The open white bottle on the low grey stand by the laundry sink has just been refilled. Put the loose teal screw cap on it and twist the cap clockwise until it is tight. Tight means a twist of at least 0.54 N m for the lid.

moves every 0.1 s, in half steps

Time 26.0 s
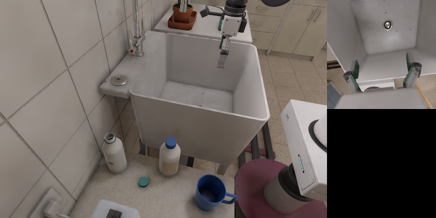C545 R562587408500600500526500596126e657471347

R500500500500500500495
R492500492
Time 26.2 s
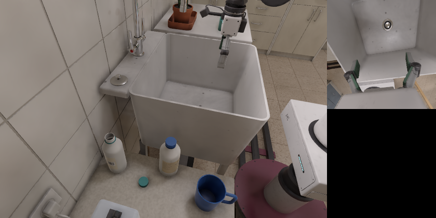C545 R562587408500600500526500596121e657471347

R481500480500500500487
R460502458
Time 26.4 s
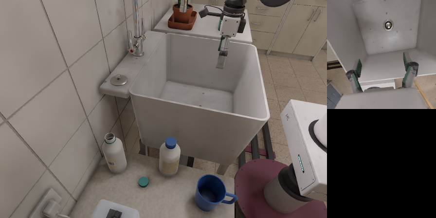C545 R560587406500600500527500596111e657471347

R441502435500500500486
R423504419
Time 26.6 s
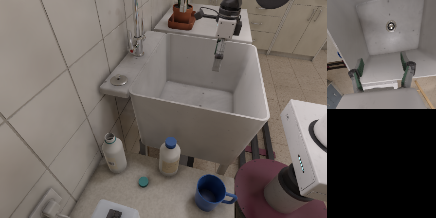C545 R554587400500600500527500596101e655472348

R415502410500500500486
R412502405
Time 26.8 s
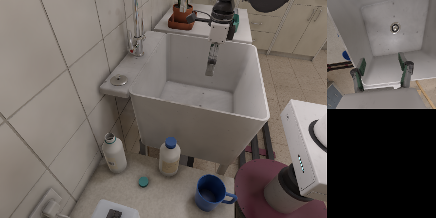C545 R547587393501600501526499596090e652472349

R409502403498500500486
R411504403
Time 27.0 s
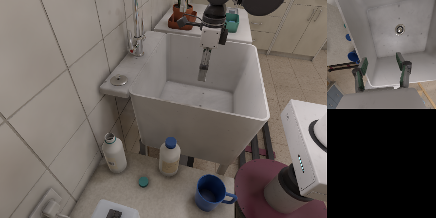C545 R539587384501600500527499596081e648472349

R409504403498500502486
R409504403
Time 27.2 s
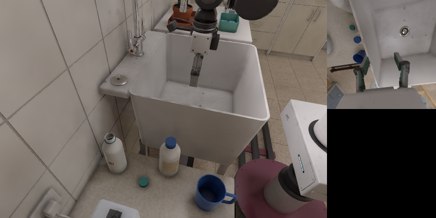C545 R532588376500600500527499596070e643473349

R409502401498500502491
R409502403
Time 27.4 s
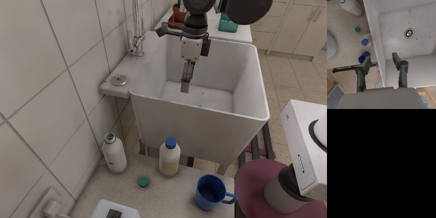C545 R524588368500600500527500596065e638474349

R409502403
R409506403
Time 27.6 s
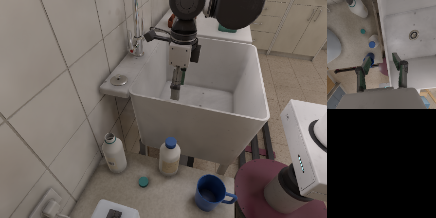C545 R516588360500600500527500596065e632475348

R409510403
R412520405
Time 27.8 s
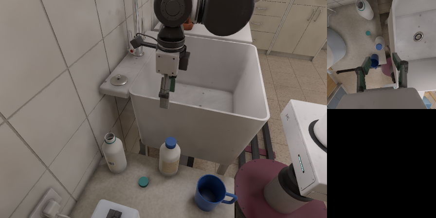C545 R508589351500600500527500596065e625477347

R414534408
R422554417
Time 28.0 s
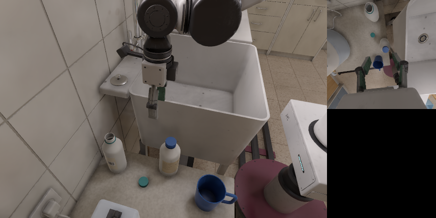C545 R501592344500600500527500596065e618480345

R433576427
R446598442
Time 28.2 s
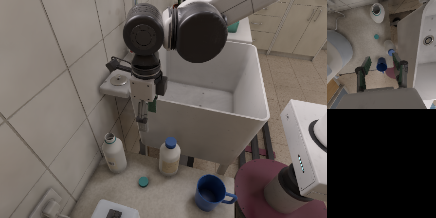C545 R495599338500600500527500596065e611483343

R460614458
R476624473
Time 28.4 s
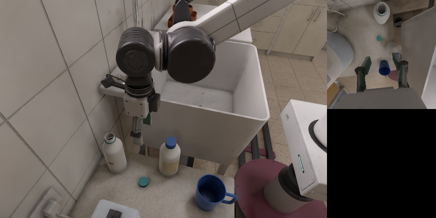C545 R492609334500600500527500596065e603487341

R486628485
R494630493
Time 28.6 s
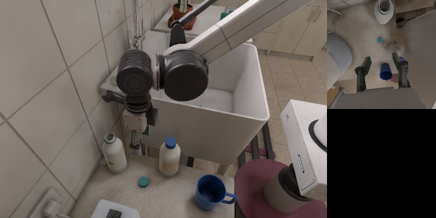C545 R491620333500600500527500596065e597492340

R498630498
R500630500
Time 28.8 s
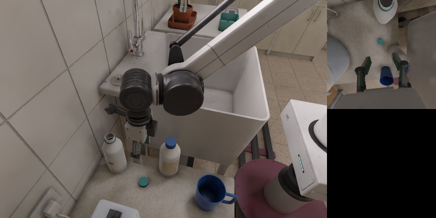C545 R491631333500600500527500596065e591496340

R500630500
R500630500
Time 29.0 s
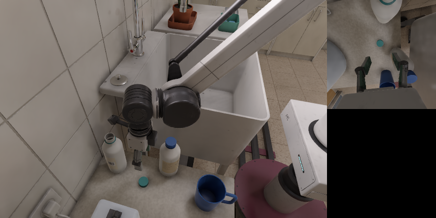C545 R491643333499600500527500596065e585501339

R500626500
R500616500
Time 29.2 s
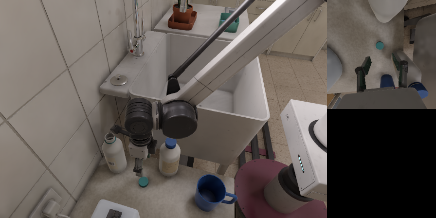C545 R490654333499600500527500596065e579507339

R500600500
R500578500
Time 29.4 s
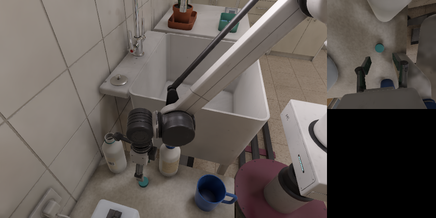C545 R490662333499600500527500596065e574513339

R502556500
R502534500
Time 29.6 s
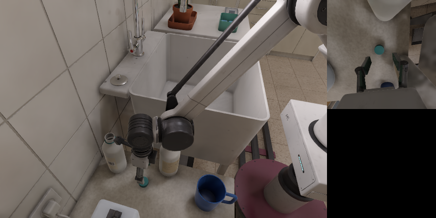C545 R491667333500600500527500596065e571517338

hold
hold
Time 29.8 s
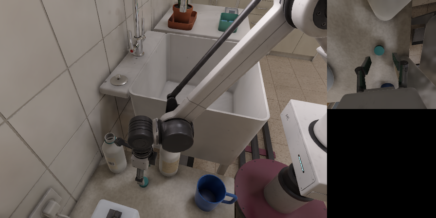C545 R491668333500600500527500596065e571518338

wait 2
R498514498500500500497
R495528495500500500495
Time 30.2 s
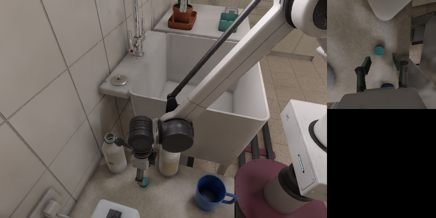C545 R491668333500600500527500596064e570519338

R494544491
R494550491500500500497
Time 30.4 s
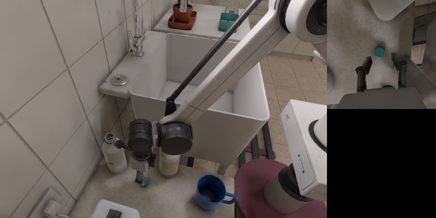C545 R490672332500600500527500596060e568521338

R494554491
R497554495
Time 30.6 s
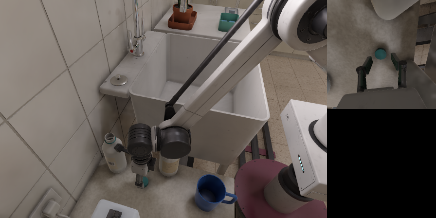C545 R490676331500600500527500596057e566525337

R497546497
R500534498
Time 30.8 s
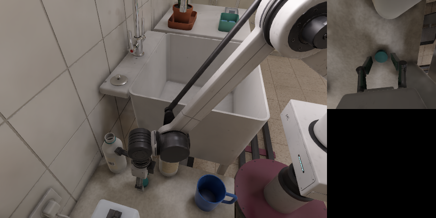C545 R489681331500600500527500596057e564528337

hold
R500508500
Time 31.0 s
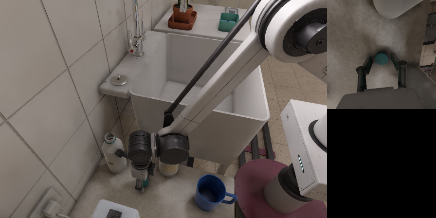C545 R489683331500600500527500596057e563530337

R500502500
R500502500500500500463
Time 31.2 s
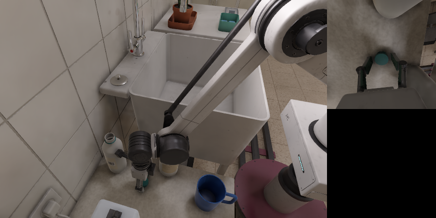C545 R489683331500600500527500596057e563530337

R500500500
hold
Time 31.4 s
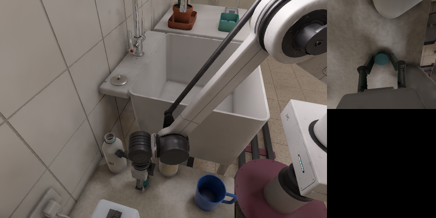C545 R489683331500600500527500596043e563530337

hold
hold
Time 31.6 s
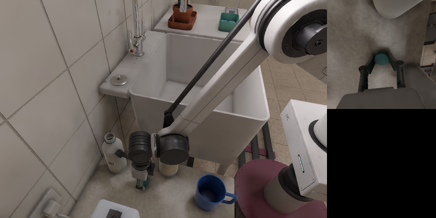C545 R489683331500600500527500596039e563530337

hold
hold
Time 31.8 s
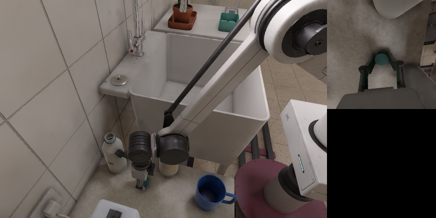C545 R489683331500600500527500596038e563530337

hold
R500482500
R500458500
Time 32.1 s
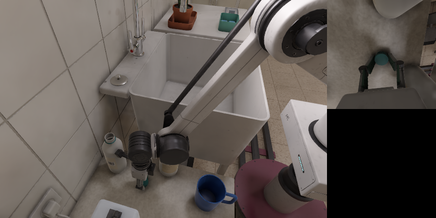C545 R489683331500600500527500596038e563530337

R500422500
R500396500500496500500
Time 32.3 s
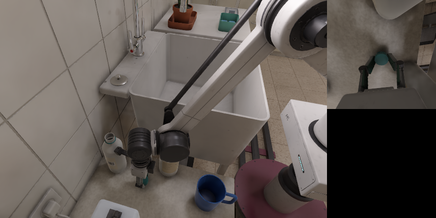C545 R489677331500600500527500596038e566526337

R500376500500480500500
R502368500500458500500
